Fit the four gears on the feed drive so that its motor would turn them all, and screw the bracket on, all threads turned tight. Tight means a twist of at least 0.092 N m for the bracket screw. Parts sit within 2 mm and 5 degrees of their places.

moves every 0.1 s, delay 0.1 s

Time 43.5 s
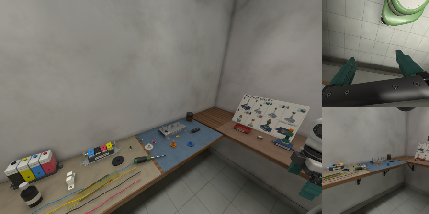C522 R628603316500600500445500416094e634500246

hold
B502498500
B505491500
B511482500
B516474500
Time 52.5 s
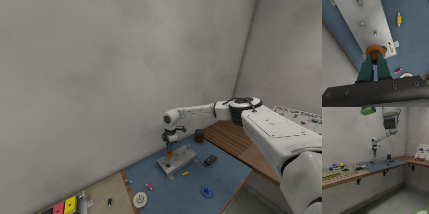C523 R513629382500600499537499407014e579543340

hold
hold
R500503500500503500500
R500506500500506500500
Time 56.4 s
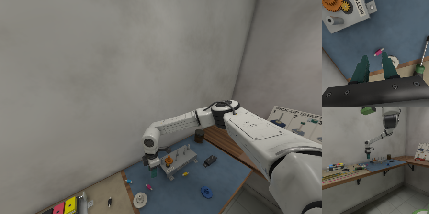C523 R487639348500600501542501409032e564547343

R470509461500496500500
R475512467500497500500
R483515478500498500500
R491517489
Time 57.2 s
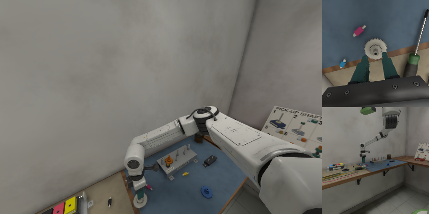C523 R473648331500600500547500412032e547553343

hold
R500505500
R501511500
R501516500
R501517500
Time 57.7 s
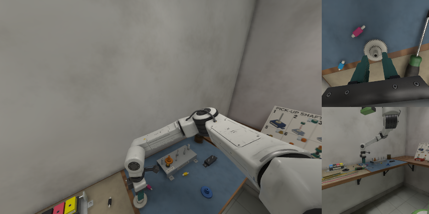C523 R474651331500600500547500412032e547555343

R500516500
R500513499
R500507500
hold
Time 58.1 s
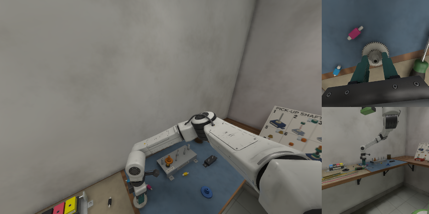C523 R474658331500600500547500412032e546559342

hold
hold
R500499499499500500468
hold
hold
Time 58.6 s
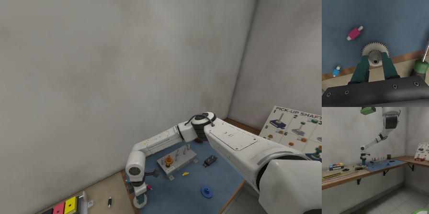C523 R474658331500600499547500412032e546560342

R501500500
hold
hold
hold
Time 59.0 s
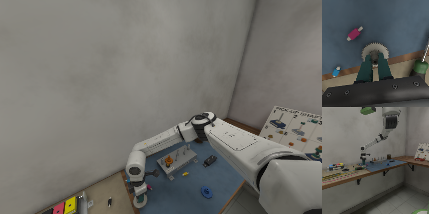C523 R474658331500600499547499412015e546560342

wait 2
R500499500
R500494500
R500486500
R502474503
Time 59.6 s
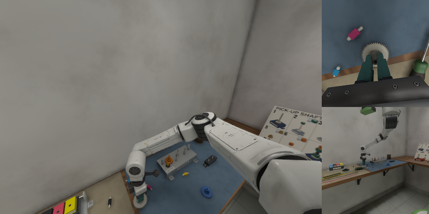C523 R474656331500600499547500412015e546558342

R506461507500499499500
R513454514
R522455522
R530463529500499500500
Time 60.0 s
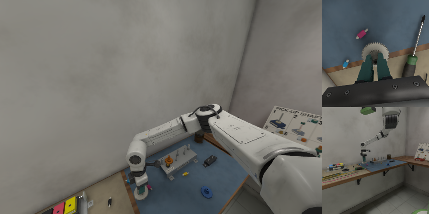C523 R478640335501600500548499412015e554546344

R535473535
R538482538500499500500
R540489540500499500500
R541494541500499500500
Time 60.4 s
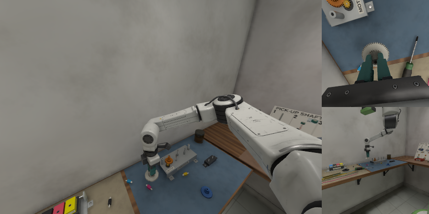C523 R490630348500600500549500413015e566541343

R541498542500499500500e530503492
R541500542500499500500e528507492
R540501541500498500500e523506493
R539502540
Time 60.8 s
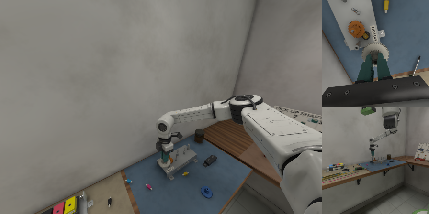C523 R507629365500600499550499414015e580541339

R537504537
R531505531
R521506521501499500500
R511505512
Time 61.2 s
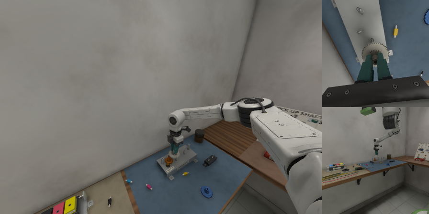C523 R522630381500600499551499414015e586543337

R505503505
hold
hold
hold
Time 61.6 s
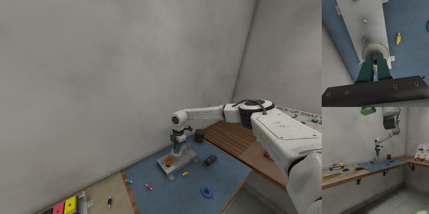C523 R526632384500600500552500415015e587544336

R499502499
R499506499500501500500
R500508499
R500508499
R500510499
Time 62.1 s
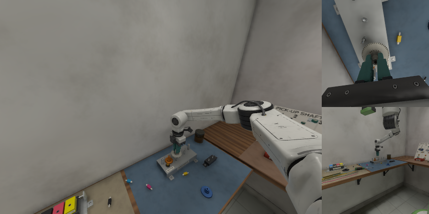C523 R525634384500600500552500414015e586545337

R499514499
R500516499
R500516499
R500513499
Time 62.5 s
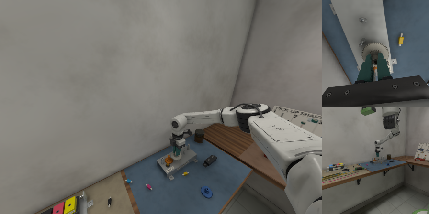C523 R526639384500600500552500414015e585548337

R499510499
R499508499
R499506499
R499503499
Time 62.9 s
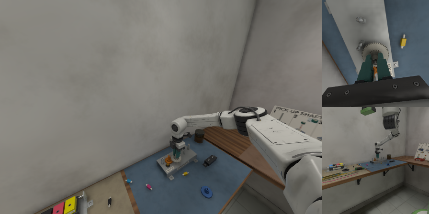C523 R526644384500600500552500414015e584551337

hold
hold
R500500500
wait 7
R500500500500500500518
hold
hold
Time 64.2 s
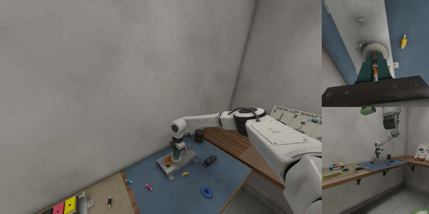C523 R526645384500600500552500414015e584552337

hold
hold
hold
R500497500
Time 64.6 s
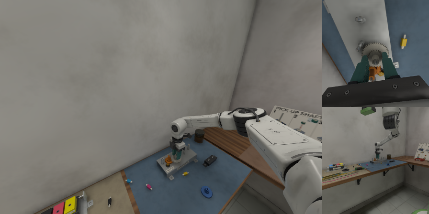C523 R526645384500600500552500414033e584552337

R500490500
R501482498
R504476494
R509475488
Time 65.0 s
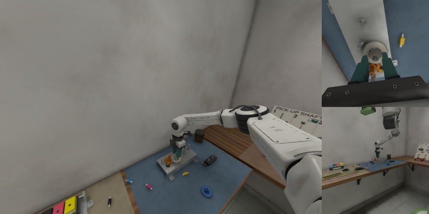C523 R526638383500600500552500414033e587548336

R518483479
R526494469
R532500461
R535501458
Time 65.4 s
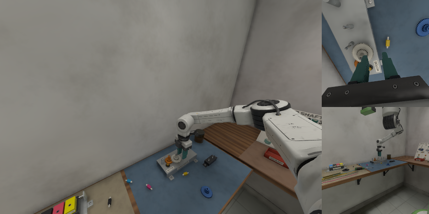C523 R534634373500600500552500414033e595543332

R536502456
R536502456
R535502457
R533502460
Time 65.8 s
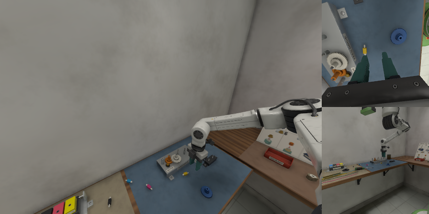C523 R549635355500600500552500414033e611538321

R528505466
R521510474
R514522483e510513489
R509531489e505522496
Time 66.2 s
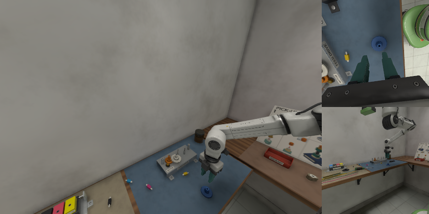C523 R560640342500600500552500414033e623538309

R505530494
R502521498
R500510500
hold
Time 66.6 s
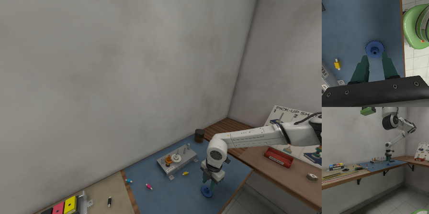C522 R561648341500600500551500414033e622542310

R500500500
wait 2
R500503500
R500508500
R500513500
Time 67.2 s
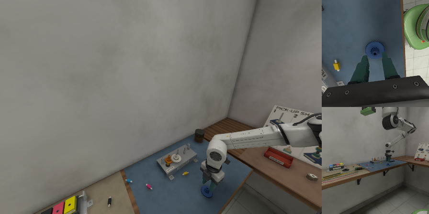C522 R561649341500600500551500414033e621543310

R500516501
R500516501
R500514501
R501509500
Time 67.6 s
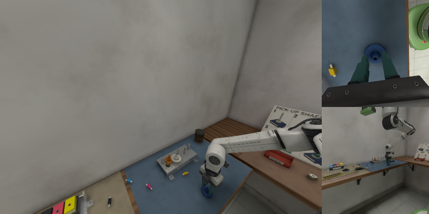C522 R561655342500600500551500414033e620548311

hold
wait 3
R500500500500500500467
hold
hold
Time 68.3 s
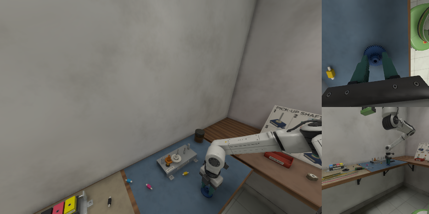C522 R561657342500600500551500414033e620550311

hold
hold
hold
hold
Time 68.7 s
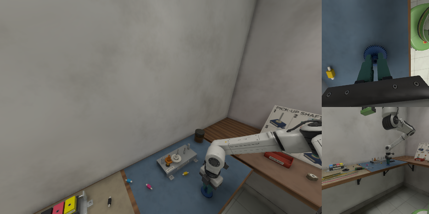C522 R561657342500600500551500414014e620550311

R500499500
R500497500
R500491501
R499482501
R498471503
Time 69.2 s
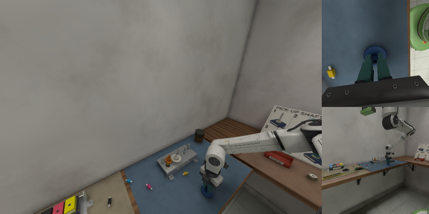C522 R561656342500600500551500414014e620548311

R496462508
R491457516
R485458523500499500500
R480465531500498500500
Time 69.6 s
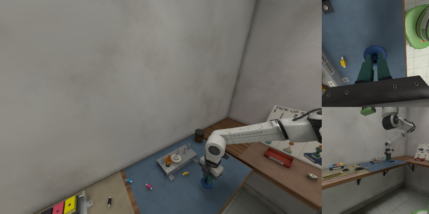C522 R559641345500600500551500414014e620539312

R477474538
R475483542500499500500
R474490544500499500500
R473496545500498500500
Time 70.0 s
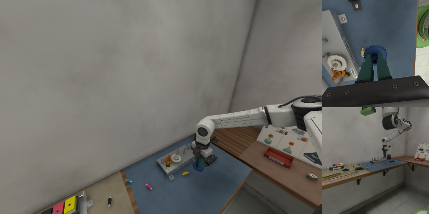C522 R550629360500600500552499415014e612534320

R474499546
R473501546501498500500
R474502544
R476503540501499500500
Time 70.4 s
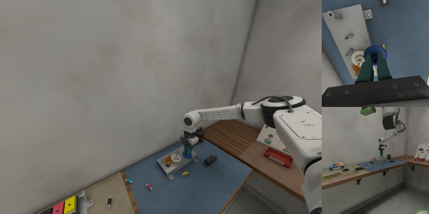C522 R539628380500600499555499416014e598538331

R479504535501499500500
R485506526
R491507516
R497504507
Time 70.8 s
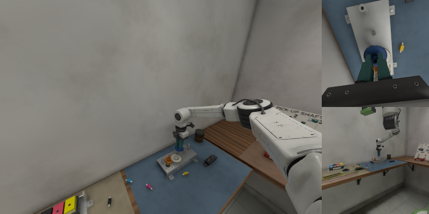C522 R530630394500600499556499417014e584543338

R499501502
hold
hold
R500503499500499500500
R500507499
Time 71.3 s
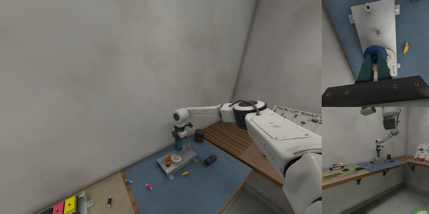C522 R529632396500600500556500417014e582545339

R500509500
R500509500
R501513499
R500516500
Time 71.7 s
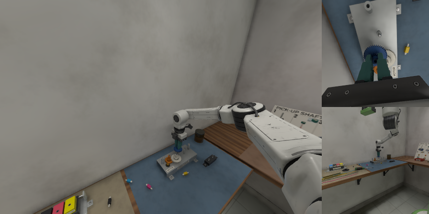C522 R529635396500600500557500418014e581548339

R500515500
R500511500500500501500
R500509500
R500507500
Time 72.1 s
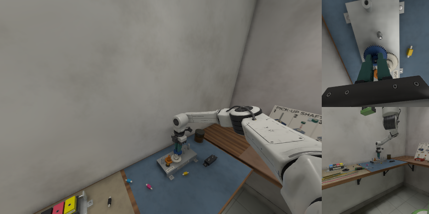C522 R529641396500600500557500418014e580551339

hold
hold
R500500500500500500525
hold
hold
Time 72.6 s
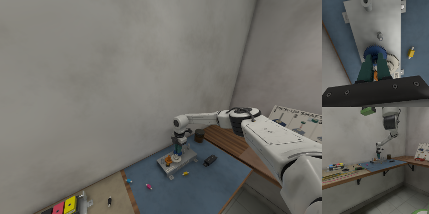C522 R529643396500600500557500418014e580552339

hold
hold
hold
R500499499
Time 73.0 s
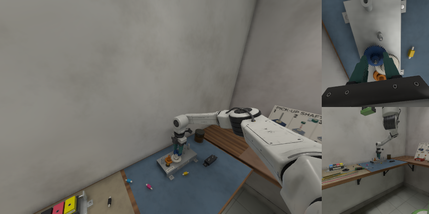C522 R529643396500600500557500418039e580552339

R500491499
R499483499
R494477494
R486478487
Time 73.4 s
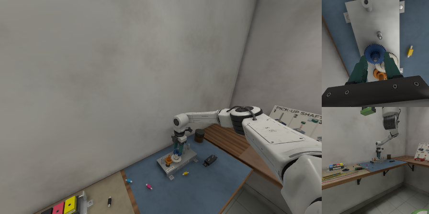C522 R529638396500600500557500418039e581548339

R474484477
R464494468500499500500e491494504
R459501463e488497504
R458503462500499500500e482500506
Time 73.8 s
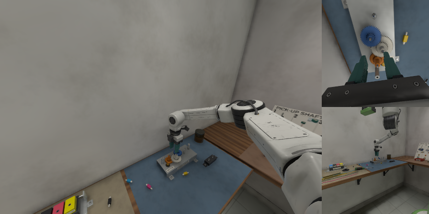C522 R519633387500600500557500418039e580544340

R458504462
R458505462500499500500
R458505462
R458504462499499500500
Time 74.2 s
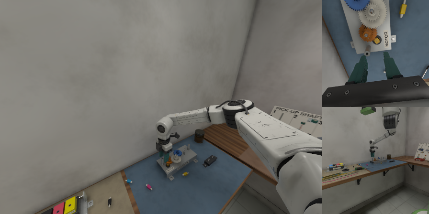C523 R500637368500600501559501419039e570545342

R458504462499498500500
R459505462
R458505462500499500500
R458504463
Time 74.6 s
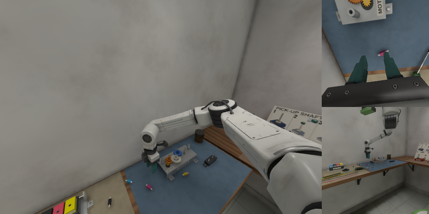C523 R482639352500600500560500420039e555547344

R458504462500499500500
R459504462
R458505462500499500500
R458504463
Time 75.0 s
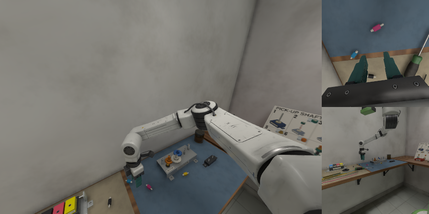C523 R467640338500600500561500421039e542548343

R458504462500499501500
R458504462500499501500
R458505462500498500500
R458504463
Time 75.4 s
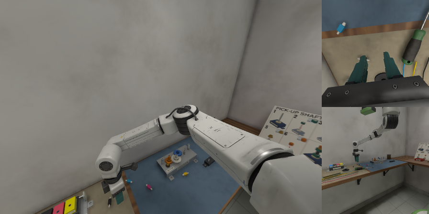C523 R449643322500600500562500422039e523552339

R459504463
R459506463500499501500
R462510465
R467513470
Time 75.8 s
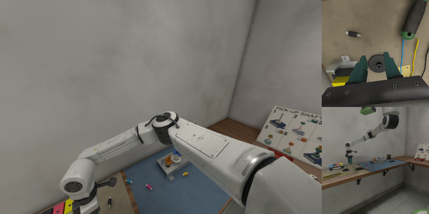C523 R432645307500600500563500423039e504555331

R479516480
R489515491
R497510497500499500500
hold
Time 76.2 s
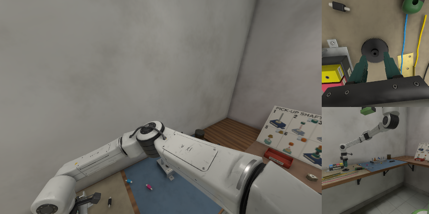C523 R422651298500600500564500423039e494560323

hold
hold
hold
R500505501
R500510501
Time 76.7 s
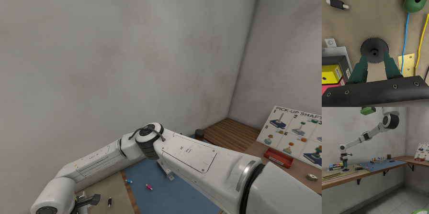C523 R422653298500600500564500423039e493561322

R500515500
R500516501
R500515501
R500512501
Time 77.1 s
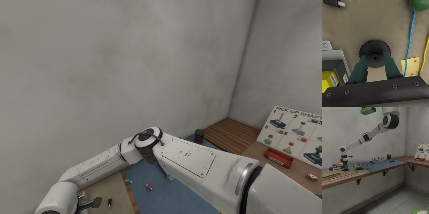C523 R422658298500600500564500424039e493564321

hold
hold
R500500500
R500500500
hold
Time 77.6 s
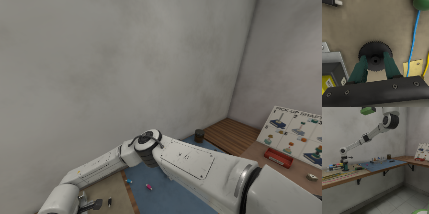C523 R421661298500600500564500424039e493566320

R500499500500500500461
hold
hold
hold
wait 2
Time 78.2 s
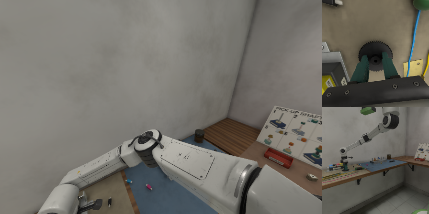C523 R421661298500600500564500424024e493566320

hold
hold
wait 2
R501495500
R501487501
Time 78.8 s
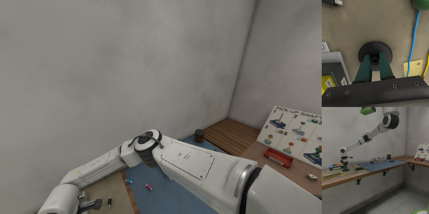C523 R421661298500600500564500424021e493566320

R505475504
R511465509
R520461516
R529464523
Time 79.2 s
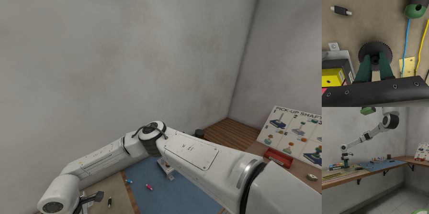C523 R425649301500600500564500424021e496560324

R536470528
R539477532
R541482533e545488522
R542486534
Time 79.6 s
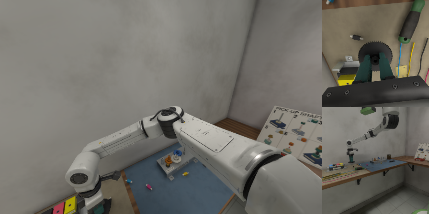C523 R442637314500600500564500424021e516549337

R543489535
R543491535
R544494535
R544495535
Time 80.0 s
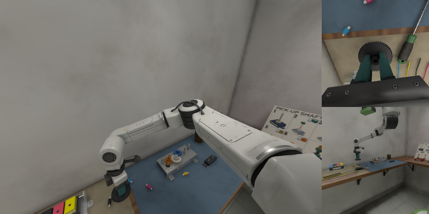C523 R457633327500600500564500424021e531546342

R543496536
R543497535
R543498535
R544499535
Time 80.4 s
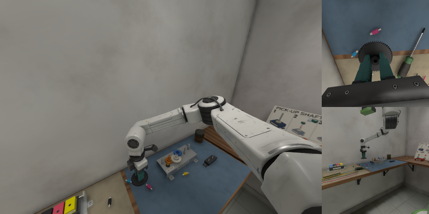C523 R476632342500600500564500424021e550543344

R544500535
R543500536
R543500536
R543500535
